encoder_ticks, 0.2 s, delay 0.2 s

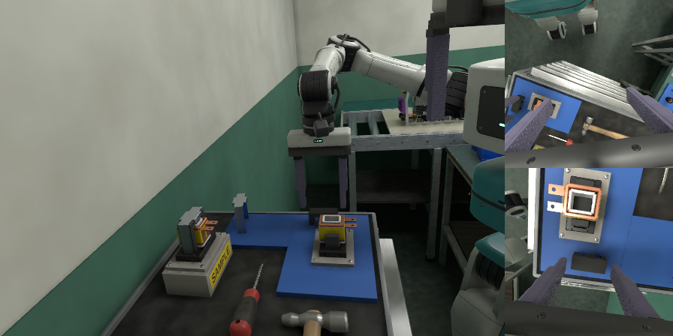R joints 122 44 -116 106 -69 82 -5, 440 -213 57, 0 0 -100, 86 -51 0, 77. L joints 150 22 -111 88 -36 99 -121, 362 91 288, 0 0 -100, 0 100 0, 128. Torso joints 379. Base. Camera 755 446 429, -22 -91 -35, -95 28 -12
3441,2551,727,3250,1266,2985,1994,77,3760,2293,781,3045,1643,3171,675,128,379,0,0,2048

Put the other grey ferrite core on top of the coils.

3434,2554,724,3253,1259,2977,1996,77,3760,2293,781,3045,1643,3171,675,128,379,0,0,2048
